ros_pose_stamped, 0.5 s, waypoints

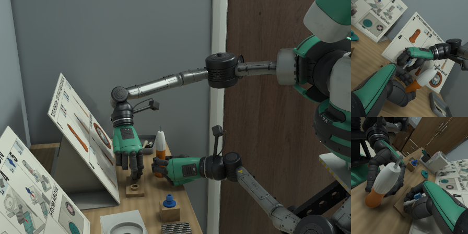R 593 -158 33, 1 0 -100, -26 97 0, 5, tips 15 35 124, 24 55 126, 7 54 126, -9 41 58, -21 40 53. L 514 -197 54, 50 -84 -21, -86 -52 0, 20, tips 13 -27 124, 20 -61 125, 5 -61 125, -10 -43 56, -22 -42 51. Base. Camera 536 848 562, -6 -94 -34, -100 6 -1
right_pose: {position: {x: 0.5927, y: -0.1576, z: 0.0332}, orientation: {x: -0.132, y: 0.991, z: 0.002, w: 0.003}}
right_gripper: {position: 0.0049}
right_thumb: {thumb_x: 0.0152, thumb_y: 0.0348, thumb_z: 0.1242}
right_index: {index_x: 0.0240, index_y: 0.0551, index_z: 0.1256}
right_middle: {middle_x: 0.0066, middle_y: 0.0542, middle_z: 0.1256}
right_ring: {ring_x: -0.0095, ring_y: 0.0406, ring_z: 0.0582}
right_little: {little_x: -0.0213, little_y: 0.0403, little_z: 0.0531}
left_pose: {position: {x: 0.5144, y: -0.1966, z: 0.0544}, orientation: {x: 0.678, y: -0.381, z: 0.547, w: 0.311}}
left_gripper: {position: 0.0195}
left_thumb: {thumb_x: 0.0131, thumb_y: -0.0268, thumb_z: 0.1239}
left_index: {index_x: 0.0204, index_y: -0.0613, index_z: 0.1246}
left_middle: {middle_x: 0.0045, middle_y: -0.0613, middle_z: 0.1254}
left_ring: {ring_x: -0.0099, ring_y: -0.0431, ring_z: 0.0562}
left_little: {little_x: -0.0219, little_y: -0.0419, little_z: 0.0505}
base: {forward: 0.0000, left: 0.0000, turn_left: 0.000}

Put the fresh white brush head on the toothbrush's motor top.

right_pose: {position: {x: 0.5925, y: -0.1577, z: 0.0618}, orientation: {x: -0.131, y: 0.991, z: 0.002, w: 0.002}}
right_gripper: {position: 0.0000}
right_thumb: {thumb_x: 0.0162, thumb_y: 0.0451, thumb_z: 0.1208}
right_index: {index_x: 0.0230, index_y: 0.0492, index_z: 0.1235}
right_middle: {middle_x: 0.0062, middle_y: 0.0487, middle_z: 0.1232}
right_ring: {ring_x: -0.0103, ring_y: 0.0426, ring_z: 0.0556}
right_little: {little_x: -0.0214, little_y: 0.0415, little_z: 0.0508}
left_pose: {position: {x: 0.5138, y: -0.1968, z: 0.0531}, orientation: {x: 0.679, y: -0.382, z: 0.544, w: 0.310}}
left_gripper: {position: 0.0054}
left_thumb: {thumb_x: 0.0164, thumb_y: -0.0659, thumb_z: 0.1069}
left_index: {index_x: 0.0200, index_y: -0.0396, index_z: 0.1152}
left_middle: {middle_x: 0.0047, middle_y: -0.0425, middle_z: 0.1163}
left_ring: {ring_x: -0.0100, ring_y: -0.0433, ring_z: 0.0561}
left_little: {little_x: -0.0215, little_y: -0.0419, little_z: 0.0504}
base: {forward: -0.0001, left: 0.0003, turn_left: 0.000}
